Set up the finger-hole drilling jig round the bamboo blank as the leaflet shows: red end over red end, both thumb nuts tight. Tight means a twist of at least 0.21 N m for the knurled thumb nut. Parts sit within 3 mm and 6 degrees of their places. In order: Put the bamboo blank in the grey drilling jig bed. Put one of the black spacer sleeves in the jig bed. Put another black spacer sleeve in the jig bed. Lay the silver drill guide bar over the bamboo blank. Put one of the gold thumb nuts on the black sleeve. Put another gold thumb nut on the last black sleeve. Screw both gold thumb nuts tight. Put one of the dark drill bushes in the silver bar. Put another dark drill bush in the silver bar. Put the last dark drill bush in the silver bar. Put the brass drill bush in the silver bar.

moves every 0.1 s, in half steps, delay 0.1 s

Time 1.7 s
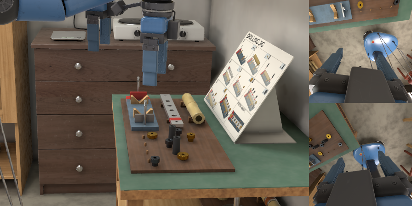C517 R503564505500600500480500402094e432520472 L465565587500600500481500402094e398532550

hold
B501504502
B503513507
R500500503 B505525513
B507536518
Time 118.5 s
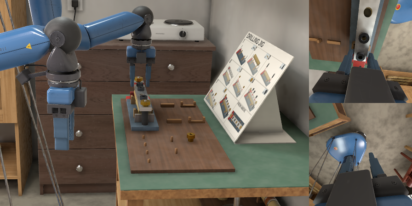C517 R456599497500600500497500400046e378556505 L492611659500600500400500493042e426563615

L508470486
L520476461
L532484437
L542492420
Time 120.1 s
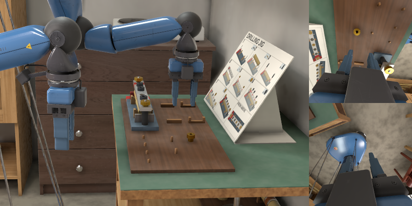C517 R456599497500600500497500400046e378556505 L528608592500600501400500493042e449558604

L525546454
L513548478
L505534493
L498516499
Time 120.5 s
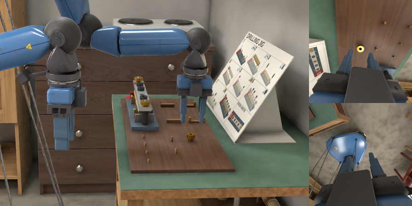C517 R456599497500600500497500400046e378556505 L532618585500600500400500493042e453556601

hold
hold
hold
L502520501
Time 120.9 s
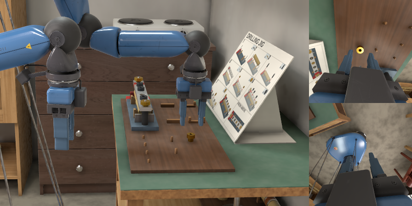C517 R456599497500600500497500400046e378556505 L531618585500600500400500493042e453556601

L502540501
L499544502
L500538500
L500522500
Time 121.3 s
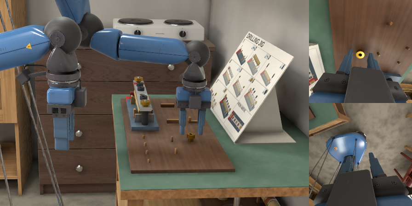C517 R456599497500600500497500400046e378556505 L531628585500600500400500493042e454555601

hold
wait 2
L500500500500500500460
L500500500500500500460
L500498500500500500460
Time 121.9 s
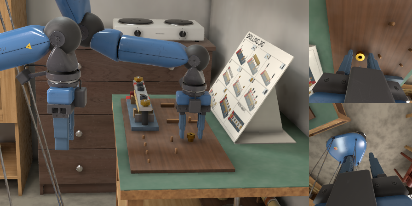C517 R456599497500600500497500400046e378556505 L531628585500600500400500493042e454555601

hold
hold
L500500500500500500471
hold
